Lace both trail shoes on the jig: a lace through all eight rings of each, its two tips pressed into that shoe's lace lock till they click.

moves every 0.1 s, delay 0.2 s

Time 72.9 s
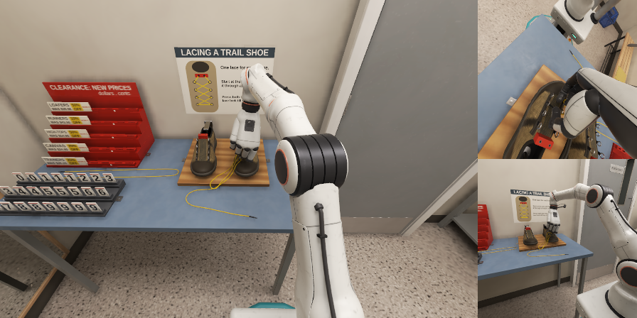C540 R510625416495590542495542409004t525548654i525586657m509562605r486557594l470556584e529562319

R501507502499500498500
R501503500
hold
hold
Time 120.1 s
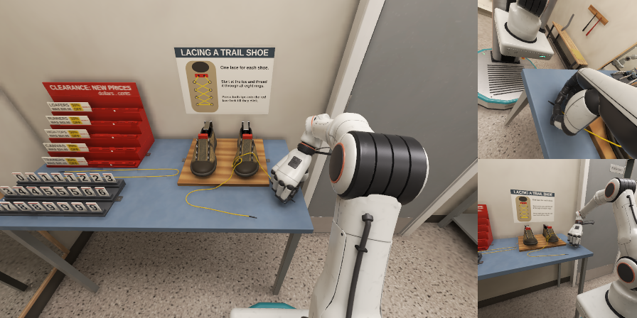C540 R549650372500600499426500432000t524557655i526575656m509562605r486557594l470556585e550550304

Rt503517491i504484491m500500495r500500496
Rt503519489i504482489r500500496l501501496
Rm500500495r500500496l501501496
Rm500500496r500500496
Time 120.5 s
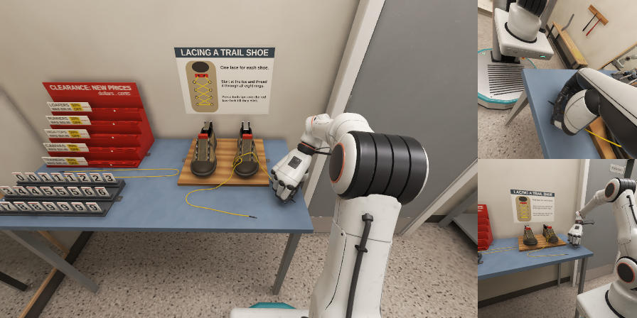C540 R549650372500600499426500432000t524557654i526575656m509562600r486557590l470556581e550550304

Rm500500496r500501496l500501497
Rm500500496r500501496l500501497
hold
Rm500500496r499501496l500501497
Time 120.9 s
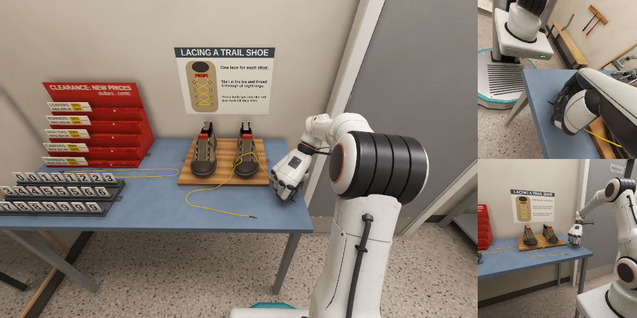C540 R549650372500600499426500432000t524558654i527575656m509562595r486558585l470557577e550550304

Rm500500496l500501497
hold
R501500500m500502498r500502498l500501498
R501497500
